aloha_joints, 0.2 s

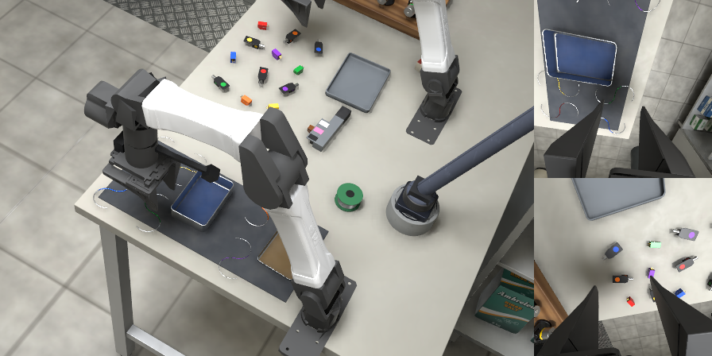R joints 0 26 73 82 89 1, 398 -296 117, -2 2 -100, 2 100 2, 75. L joints 1 28 73 80 90 1, 407 296 106, -2 0 -100, 0 100 0, 53. Camera -4 918 1231, 20 -55 -81, -87 -48 12
[0.011, 0.485, 1.280, 1.392, 1.573, 0.011, 0.70, -0.003, 0.457, 1.282, 1.426, 1.549, 0.018, 1.00]

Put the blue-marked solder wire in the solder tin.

[0.011, 0.590, 1.167, 1.373, 1.572, 0.050, 0.56, -0.003, 0.457, 1.282, 1.426, 1.549, 0.018, 1.00]
